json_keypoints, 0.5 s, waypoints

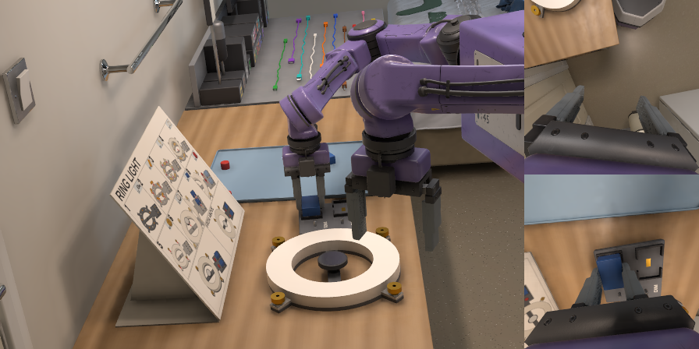R 418 -285 41, 1 0 -100, -96 26 -1, 37. L 471 329 281, 0 0 -100, -72 69 0, 94. Base. Camera 855 1316 868, -19 -89 -41, -96 26 -12
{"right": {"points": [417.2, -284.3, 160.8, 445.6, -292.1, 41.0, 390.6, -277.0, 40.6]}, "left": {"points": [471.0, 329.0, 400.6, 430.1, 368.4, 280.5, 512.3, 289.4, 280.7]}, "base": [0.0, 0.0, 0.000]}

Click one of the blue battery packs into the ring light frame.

{"right": {"points": [417.3, -284.9, 142.6, 440.9, -291.6, 22.6, 394.1, -278.7, 22.5]}, "left": {"points": [472.1, 328.5, 400.3, 431.0, 367.9, 280.2, 513.2, 288.9, 280.3]}}
